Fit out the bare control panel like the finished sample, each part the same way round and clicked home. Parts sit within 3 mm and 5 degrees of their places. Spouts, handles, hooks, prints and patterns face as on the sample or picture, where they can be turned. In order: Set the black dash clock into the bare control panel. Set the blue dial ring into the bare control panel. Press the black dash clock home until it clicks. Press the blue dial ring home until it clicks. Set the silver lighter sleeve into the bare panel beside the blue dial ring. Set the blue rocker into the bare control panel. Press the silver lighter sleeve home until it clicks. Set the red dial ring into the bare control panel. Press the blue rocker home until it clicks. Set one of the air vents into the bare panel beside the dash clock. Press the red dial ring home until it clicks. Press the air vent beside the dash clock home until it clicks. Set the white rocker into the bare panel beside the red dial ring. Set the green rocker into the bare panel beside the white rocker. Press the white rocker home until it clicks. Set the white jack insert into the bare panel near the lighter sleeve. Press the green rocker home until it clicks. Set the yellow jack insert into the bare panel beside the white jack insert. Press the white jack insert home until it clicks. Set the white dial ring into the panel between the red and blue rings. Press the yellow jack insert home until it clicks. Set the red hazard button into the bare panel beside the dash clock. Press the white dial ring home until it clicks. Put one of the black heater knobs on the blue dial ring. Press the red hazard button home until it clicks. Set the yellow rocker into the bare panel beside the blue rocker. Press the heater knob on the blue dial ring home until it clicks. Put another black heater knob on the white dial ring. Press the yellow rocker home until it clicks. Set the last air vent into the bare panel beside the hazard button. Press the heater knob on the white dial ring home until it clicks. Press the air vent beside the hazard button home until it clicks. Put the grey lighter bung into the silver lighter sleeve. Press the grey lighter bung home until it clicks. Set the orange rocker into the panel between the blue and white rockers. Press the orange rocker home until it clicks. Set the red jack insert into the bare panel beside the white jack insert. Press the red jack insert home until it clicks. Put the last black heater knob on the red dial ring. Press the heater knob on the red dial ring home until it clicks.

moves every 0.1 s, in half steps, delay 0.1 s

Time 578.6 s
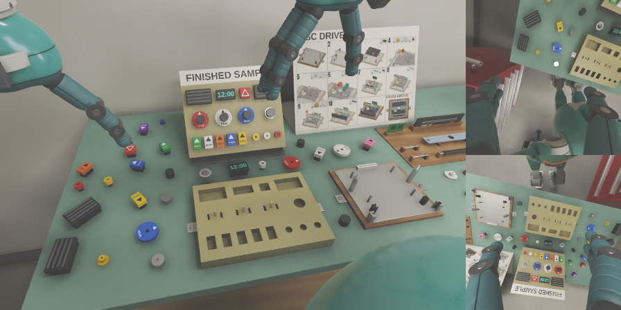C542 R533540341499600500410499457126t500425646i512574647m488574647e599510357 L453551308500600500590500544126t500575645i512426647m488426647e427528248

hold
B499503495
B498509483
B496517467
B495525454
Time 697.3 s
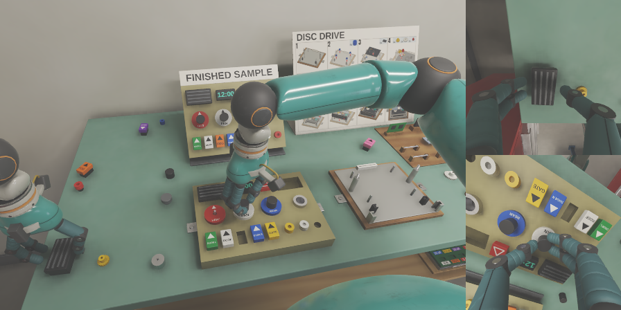C542 R512612341498600500425499434014t500483645i512514647m488515647e585552355 L422620315500600500599500514051t500535646i512467647m488466646e404551244

Rt500498500i500502500m500502500 L500508500t500495500i500505500m500505500
Rt500497500i500503500m500503500 Lt500495500i500505500m500504500
Rt500497500i500504500m500504500 Lt500495500i500505500m500504500
Rm500503500 Lt500495500i500505500m500504500
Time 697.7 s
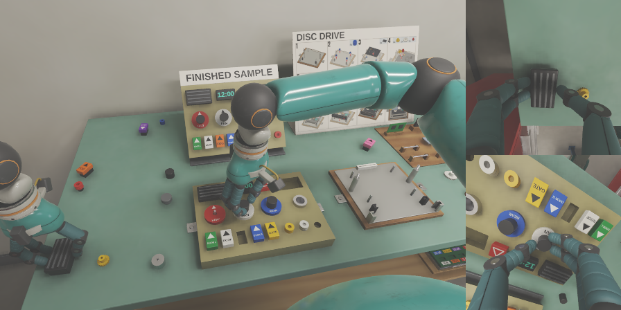C542 R512612341498600500425499434019t500480646i512516647m488518647e586552355 L422621315500600500599500514040t500529646i512472647m488472646e404551244

Rt500499500i500503500 Lt500499500i500501500m500504500
R500492500 Lt500497499i500502499m500501500
R500480500 Lt500493498i500505498m500503499
R496476497 Lt500489497i500508498m500506499
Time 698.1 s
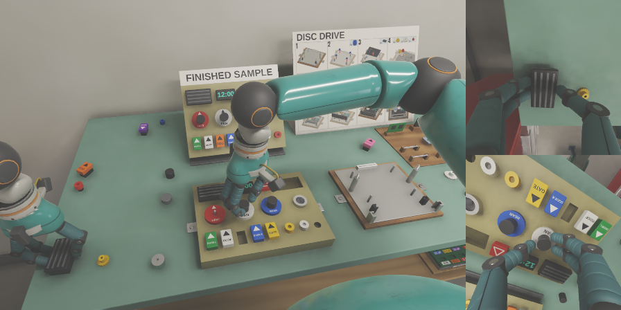C542 R512611341498600500425499434024t500479646i512519647m488520647e585552355 L422621315500600500599500514038t500528646i512473647m488473647e404551244

R491480492 Li500508498m500507498
R484488485500500498500 Lt500490497i500509498
R479496480 Lm500507498
R483510483500500498500
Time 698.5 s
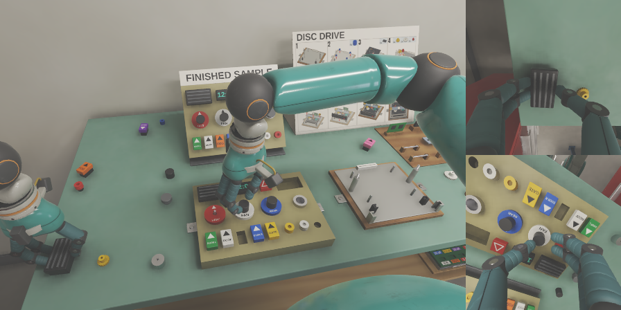C542 R509607339499600500425499434024t500479646i512520647m488520647e583550354 L422621315500600500599500514036t500526645i512474646m488474646e404551244

R493522493
R500530498
R504534499
R502536498
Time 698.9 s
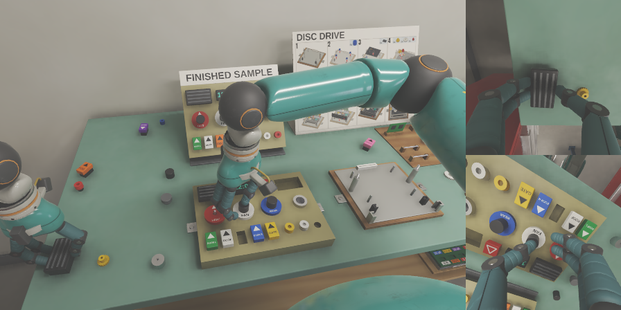C542 R508610338500600501425500434022t500480644i512520647m488520647e580551353 L422621315500600501599500514036t500526645i512474646m488474646e404550244

R502534498
Rt500497503
Rt500496504
Rt500495505
Rt500494505
L500500502
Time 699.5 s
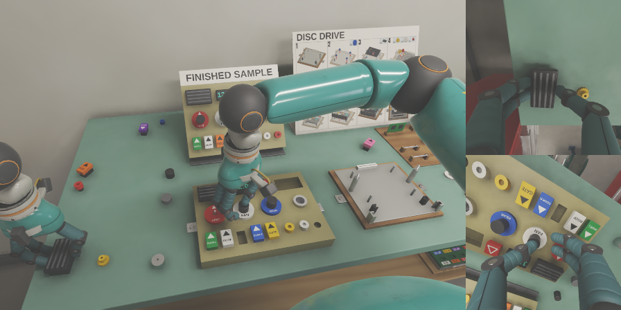C542 R508610338500600502425502434021t500482643i512520647m488520647e580551353 L422621315500600500599500514036t500526645i512474646m488474646e404550244

R500518498498500502500t500493505e504502501 L500480502
R502496500500500500500 L500450502498500500500
R506470503t500493504 L507424505498496500500
R509444504i500499500m500499500 L523412510498492500500
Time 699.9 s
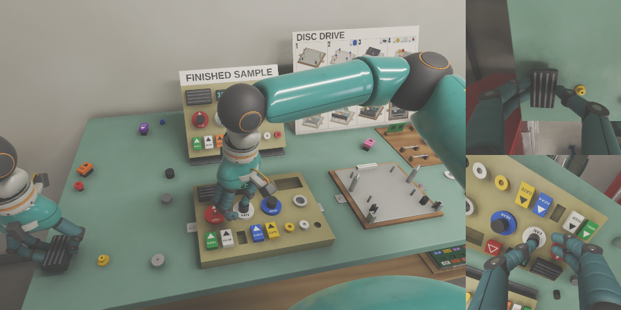C542 R508609337501600503425503434023t500480647i512520647m488520647e580549353 L422616315500600500599500514036t500526645i512474646m488474646e404550243

R534430502497502504500t500496498i500506500m500505500 L557432521500480500500
R567430502t500498497 L591466535500464500500
R599450506496500499500e600474500 L612492545498454500500e507468593
R619476508e618488497 L619500548500452500500e517462605
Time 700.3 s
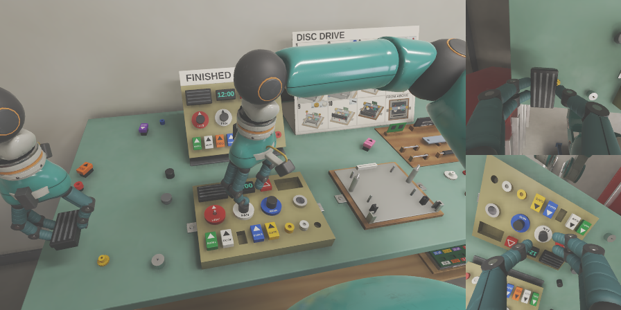C542 R516596338499600502424501435032t500473647i512523647m488523647e588543353 L433603320500600500596500529036t500526645i512474646m488474646e404547251

R627496507498500500500e630502491 L620500546500452500500e527462607
R631502506e634508480 L620502544500452500500e539462611
R629500506e632508465 L618500546502452500500e547464608
R629500506e633508451 L618500546502450498500e560466607
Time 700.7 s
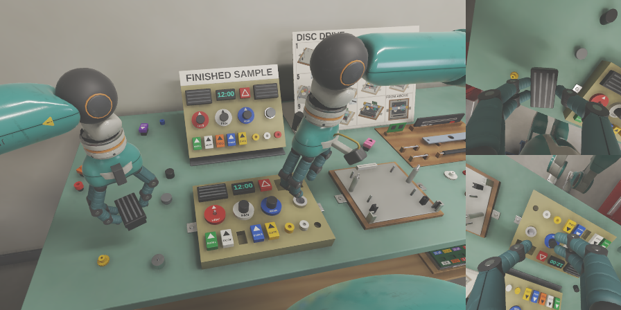C542 R542593339499600501424500435035t500473646i512526647m488525647e616542350 L459603330499600499580501560036t500526645i512474646m488474646e410539275

R627500505e629510438 L620500546500450498500e570468604
R623502504e621510427 L620500546500452498500e580470598
R603510505e597510428 L618500546502452498500e589476592
R575518504 L616500546502452500500e595480583
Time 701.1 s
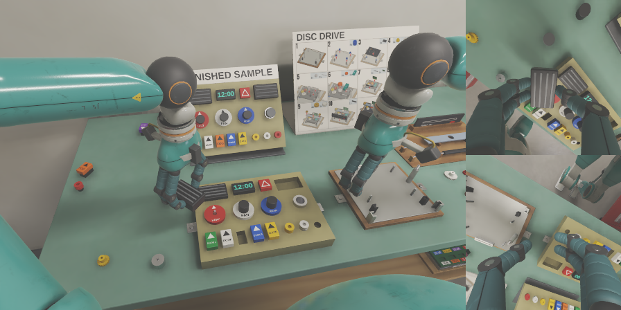C542 R570593340499600501424500435035t500473646i512526647m488525647e644544337 L484603340499600499554501584036t500526645i512474646m488474646e425532298

R540516501 L618500546500452498500e602484576
R514508501 L618500546500452498500e606488566
L618500546502452498500e611492557
L618500546502454500500e615496548
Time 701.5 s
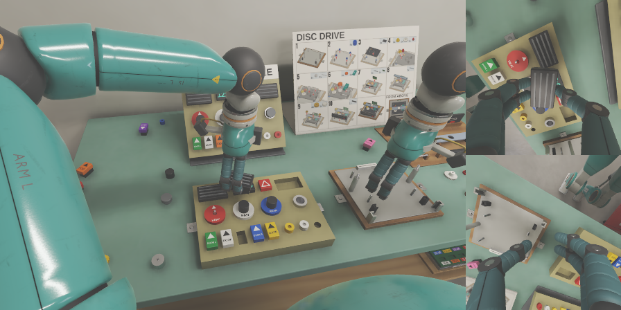C542 R580596340499600501424500435035t500473646i512526647m488525647e654546329 L510603350499600499521501598036t500526645i512474646m488474646e447528315

L612508543502456500500
L603520539502458498500
L570536527500470498500
L534550514500486498500
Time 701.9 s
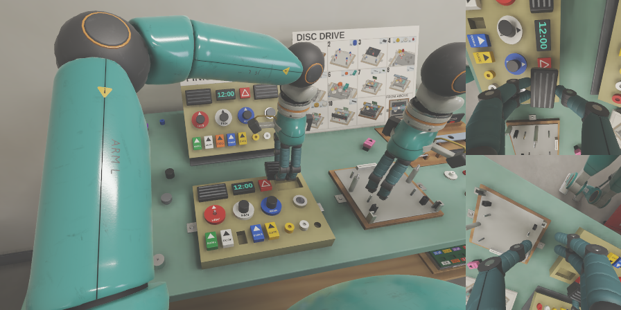C542 R580596340500600501424500435035t500473646i512526647m488525647e653546329 L534605359499600500487500599036t500526645i512474646m488474646e471529324

L509540504
L500518500
hold
hold
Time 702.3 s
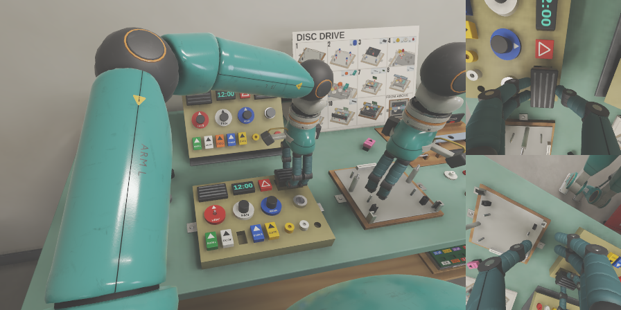C542 R580596340500600501424500435035t500473646i512526647m488525647e653546329 L538612361499600500481500598036t500526645i512474646m488474646e476534326

hold
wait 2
L500500500500500502500
L502502500496498509500
L502506498495496513500
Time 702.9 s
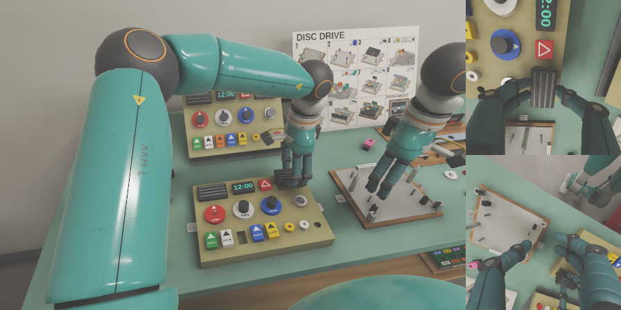C542 R580596340500600501424500435035t500473646i512526647m488525647e653546329 L538612361498600500481500598036t500526645i512474646m488474646e476534326

L502508498
L500508500
L500506500
L502504500500500498500
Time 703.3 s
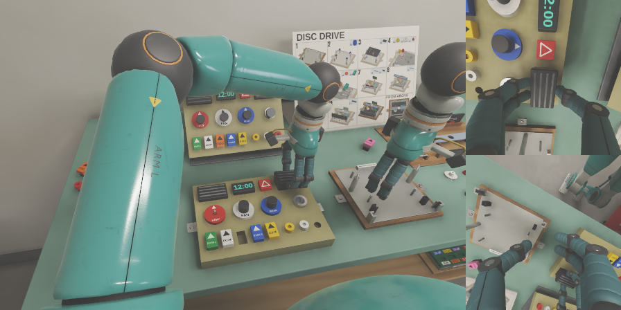C542 R580596340500600501424500435035t500473646i512526647m488525647e653546329 L538614361493600498479501598036t500526645i512474646m488474646e480534327

L500504500501500496500
L498506500501500494500
L498506500501500494500
L498506500501500496500t500494498i500505499m500505499
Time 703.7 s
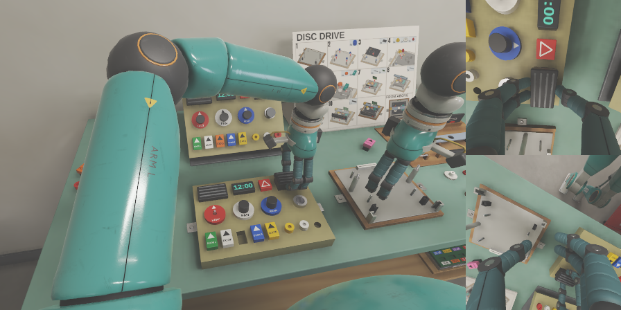C542 R580596340500600501424500435035t500473646i512526647m488525647e653546329 L538615361496600498479501598036t500526645i512474646m488474646e478535327

L498508500501500496500t500499500i500501500m500501500
L498510500501500496500t500501500i500499500m500499500
Lt500502500i500497500m500497500
Lt500503500i500496500m500496500
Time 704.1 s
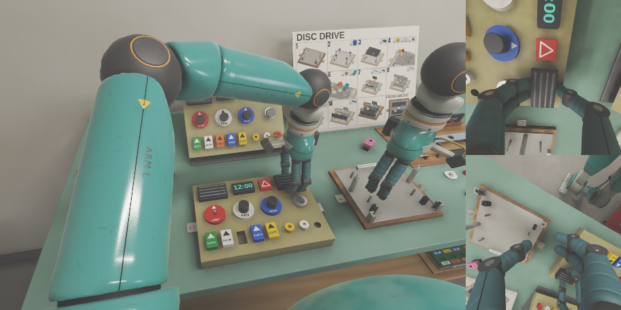C542 R580596340500600501424500435035t500473646i512526647m488525647e653546329 L538617361499600499480501598039t500528646i512473647m488473646e476536327

hold
Lt500502500m500499500
L500496500
L500486500t500501500
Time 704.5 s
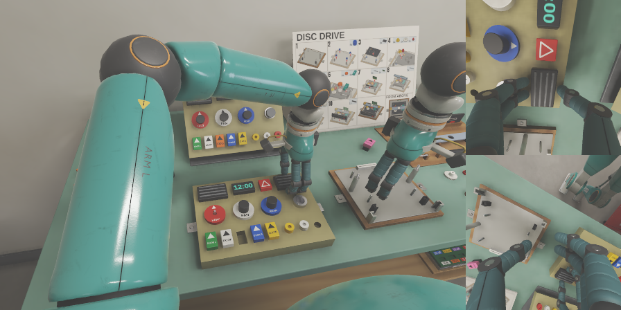C542 R580596340500600501424500435035t500473646i512526647m488525647e653546329 L538617361499600499480501598044t500531646i512470647m488470646e476536327

L499476504
L498474512
L496480522
L494490533500500498500
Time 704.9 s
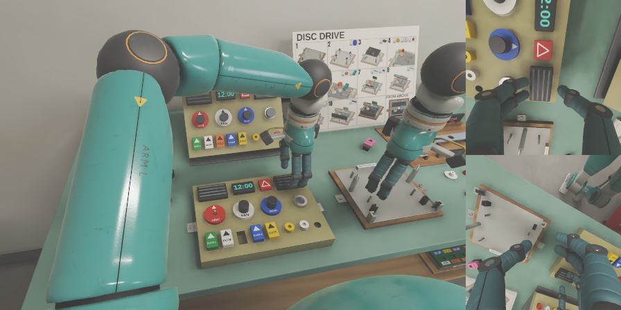C542 R580596340500600501424500435035t500473646i512526647m488525647e653546329 L538612362499600499480501598045t500531646i512469647m488470646e476534327

L493504537
L493522525
L497534508502500500500
L498536498
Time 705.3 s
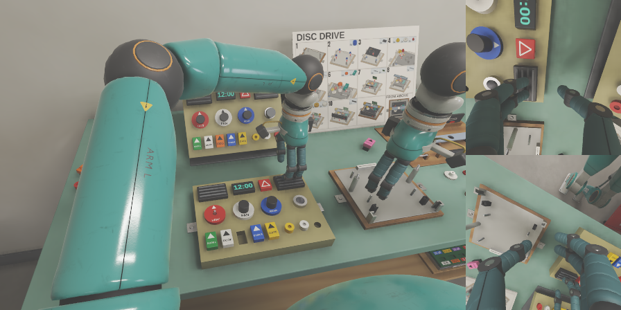C542 R580596340500600501424500435035t500473646i512526647m488525647e653546329 L536614368500600499479501598045t500531646i512469646m488470646e477537328

L499540496e501510504
L498538498m500498502e506506503
Le502508502
L498536502i500496503m500496503
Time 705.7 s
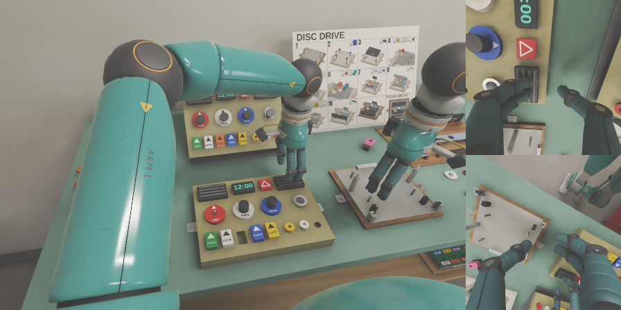C542 R580596340500600501424500435035t500473646i512526647m488525647e653545329 L537615368501600499480502598042t500531646i512472644m488472644e477538328

Li500495504m500495504
Li500494504m500494504
hold
L498530500i500494504m500493504
L500510500502500500500i500493504
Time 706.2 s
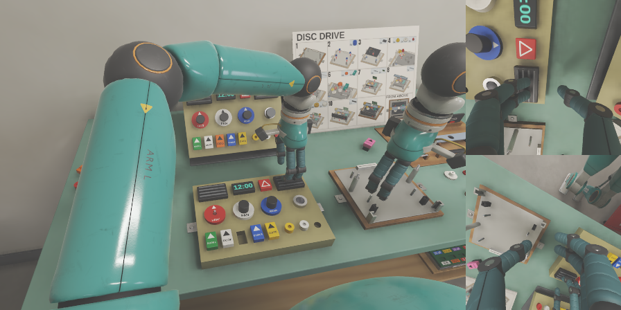C542 R580596340500600501424500435035t500473646i512526647m488525647e653546329 L537614368501600498480502598042t500531646i512472645m488472645e477538328

R493500505 L494488501500500500500m500493503
R466502506 L478470500502502500500i500493502m500493502
R436504506 L451462499504506501500t500501500i500494501
R405508509500500502500 L414472502504512501500i500501498m500501498
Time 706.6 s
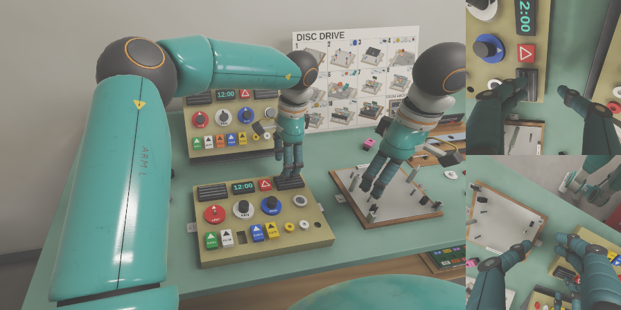C542 R576597341500600500424500435035t500473646i512526647m488525647e651546332 L534610368501600498481503598049t500531646i512466649m488465649e474537328

R384512513e392504576 L387486508504516503500i500503498m500503498
R377512514e380500567 L374496509502516502500i500504498m500503498
R378512512e380498553 L375500507502516502500m500502499
R380512512 L375502505500516500500
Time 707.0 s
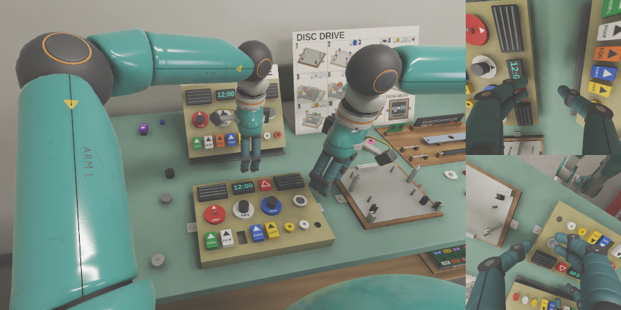C542 R551599344499600500424499435035t500473646i512526647m488525647e629547347 L509607369500600500492500600047t500532646i512468647m488468647e457534322

R377512514 L375500505500516500500e420508461
R377512514 L375500507500516500500e428506458
R378512512 L375500507500518502500e436510460
R378510512 L375500507500516502500e442514461
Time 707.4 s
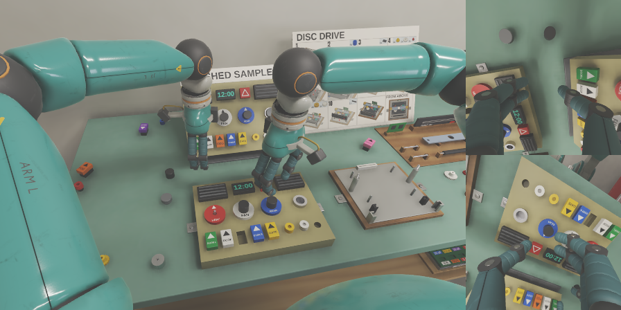C542 R525601347499600500424500435035t500473646i512526647m488525647e602547354 L482607371501600500505500600046t500532646i512469647m488469647e439535314

R380512512 L375500507500516500500e446514460
R380512512 L375500507500516500500
R377510514 L375500507500518502500
R377512514 L375500507500518502500
